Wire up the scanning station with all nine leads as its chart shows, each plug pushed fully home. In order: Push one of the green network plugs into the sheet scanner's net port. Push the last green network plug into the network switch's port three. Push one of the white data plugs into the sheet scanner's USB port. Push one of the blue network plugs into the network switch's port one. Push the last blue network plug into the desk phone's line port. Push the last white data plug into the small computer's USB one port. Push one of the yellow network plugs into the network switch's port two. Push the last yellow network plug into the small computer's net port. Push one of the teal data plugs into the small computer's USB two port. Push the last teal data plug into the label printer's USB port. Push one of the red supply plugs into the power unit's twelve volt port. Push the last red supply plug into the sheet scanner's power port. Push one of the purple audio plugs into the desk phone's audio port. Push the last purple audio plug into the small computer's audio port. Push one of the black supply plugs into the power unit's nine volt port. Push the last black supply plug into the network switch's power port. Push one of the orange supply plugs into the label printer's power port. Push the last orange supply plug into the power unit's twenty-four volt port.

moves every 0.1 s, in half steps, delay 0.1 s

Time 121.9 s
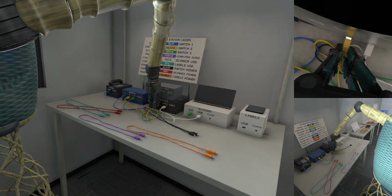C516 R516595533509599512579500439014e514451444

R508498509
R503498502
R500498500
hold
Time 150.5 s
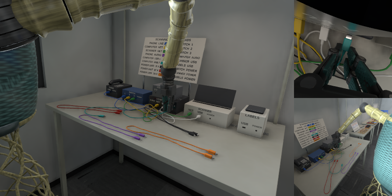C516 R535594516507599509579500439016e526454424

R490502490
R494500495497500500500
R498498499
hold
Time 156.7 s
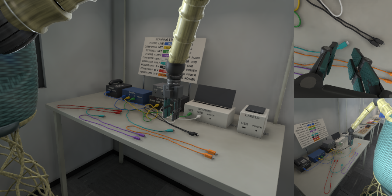C516 R532584463500600500579501439036e530438382

R498498499501514498500
R498498496502530497500
R495498493504550495500e485472519
R495498491505564494500e479462527
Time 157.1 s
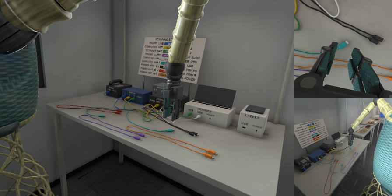C516 R532584462501600501572500431036e529436383

R496496492505566491500e474458536
R496496492503558492500e472462542
R497498495502544494500e477472538
R497498498501528496500
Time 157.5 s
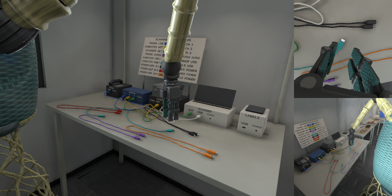C516 R531584460508600503534500406036e524428390

hold
R500500500500504500500
hold
hold
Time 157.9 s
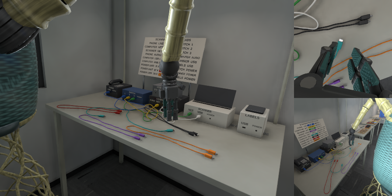C516 R531584460510600502521500402036e522425394

R492510501
R485522503500502500500
R477538507500504500500
R473550509500504500500e499522556
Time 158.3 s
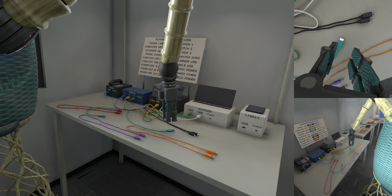C516 R529586460510600502520500402036e521426397

R477550507
R486540504500502500500
R494534501
R497532500
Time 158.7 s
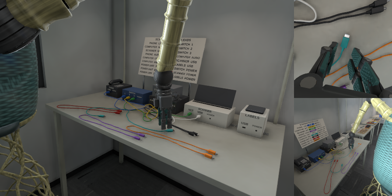C516 R525596462510600501518500402036e521431408

R499524502
R497518500e508516506
R500508500e507510498
R500506500502500501497e503506500
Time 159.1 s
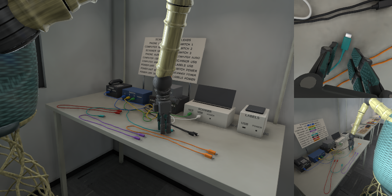C516 R525602462510600501518499402036e522434412

R500506500500500500496e500504503
Re500502503
hold
hold
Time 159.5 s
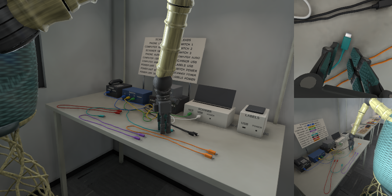C516 R525602461509600501518499402033e523435411

R500506500501500498490
R500506500501500498490
R500506503500502500476
hold
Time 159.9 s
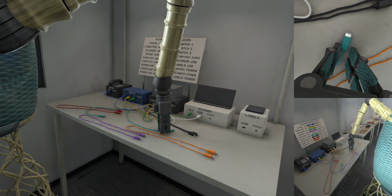C516 R525602461510600501518500402023e522435411

R502504501
hold
R502498501
R502484501
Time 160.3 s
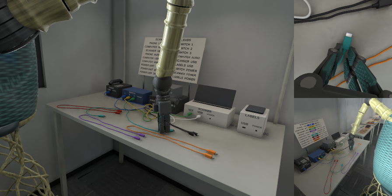C516 R525602462509600501518499402016e522435411

R500456503501498498500
R501424506501496498500e489452450
R501416531500486500500e495464448
R507432572499468502500e504492472
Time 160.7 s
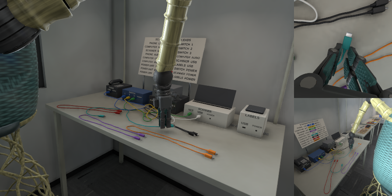C516 R525593462510599502519500402016e521429406

R512460607499456502500e511522506
R514484624500450500500e516544528
R513496625500448500500e518554542
R514502621501448498500e517560549
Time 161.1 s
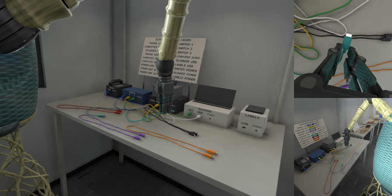C516 R527583482508600504547499412016e522431406

R514512611503452500500
R516526599503460500500
R515536578503472500500
R513542551501484498500e506552538
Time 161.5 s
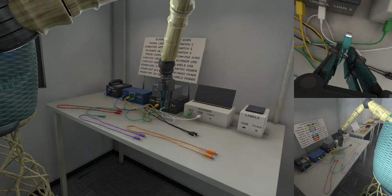C516 R531586506506600506574500433016e525444416

R509540530501492498500
R506530515
R505516507
hold
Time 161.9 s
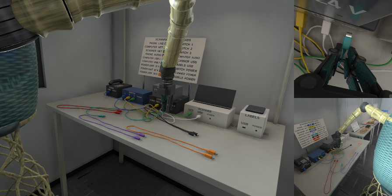C516 R533594514506600507579500439016e526453423

hold
hold
R499500502
R500500503
R503498505
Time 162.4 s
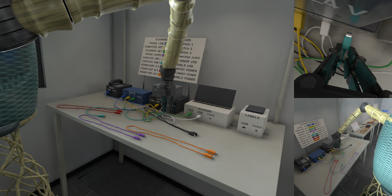C516 R533594514506600507579500439016e526454424

R505498507
R505500509503500500500
R505502509504500498500
R505500509505500497500
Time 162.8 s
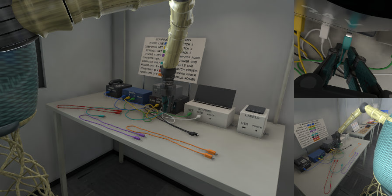C516 R534594516506600507579500439016e526455424

R508500512
R510500516502500497500
R512500517
hold
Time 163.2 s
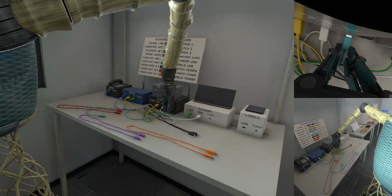C516 R535595516507599509579500439016e526455425

hold
R502498504
R500498500
hold
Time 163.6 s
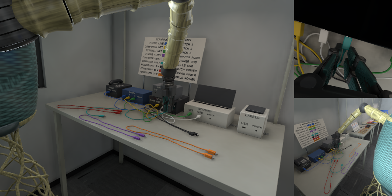C516 R536595517507599509579500439016e526455425

R500498500
hold
hold
R500498500501500498520
hold
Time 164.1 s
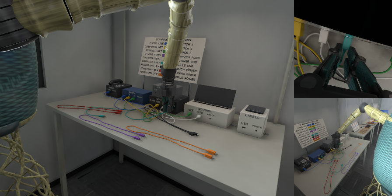C516 R536595517508599510579500439017e526454425

hold
hold
R497494500
R497480500e503492487
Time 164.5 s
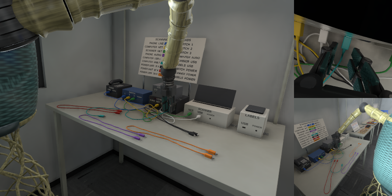C516 R536595517508599510579500439036e526454425

R487466484
R468458457
R444454438499504502500e490434458
R422456431499508502500e482430465
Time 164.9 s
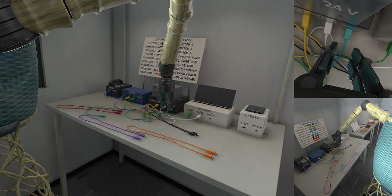C516 R531587511508599510579500439036e525448421

R404466444499518502500e468430492
R389480463495528503500e455436528
R377490481493536505500e445446556
R373496493495542506500e437452570
